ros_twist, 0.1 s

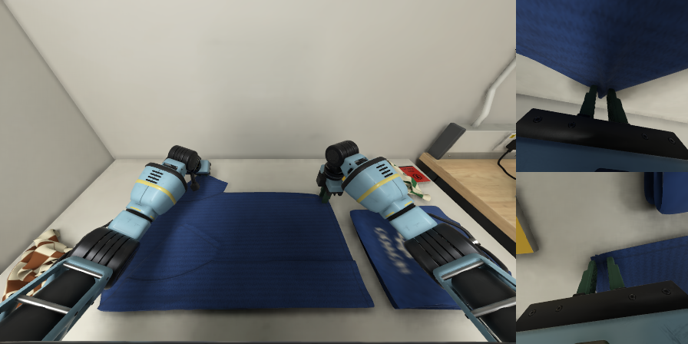R 594 -253 865, 1 0 -100, -100 -3 -1, 20. L 726 246 868, 55 2 -83, -1 100 1, 20. Base. Head 0 42. Camera 165 0 1380, 74 0 -67, 0 -100 0

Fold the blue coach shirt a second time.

right_twist: {linear: {x: -0.020, y: 0.001, z: -0.008}, angular: {x: 0.00, y: 0.00, z: 0.00}}
right_gripper: {position: 0.015}
left_twist: {linear: {x: 0.000, y: 0.000, z: 0.000}, angular: {x: 0.00, y: 0.00, z: 0.00}}
left_gripper: {position: 0.014}
cmd_vel: {linear: {x: 0.000, y: 0.000}, angular: {z: 0.00}}
head: {pan: 0.00, tilt: 0.00}
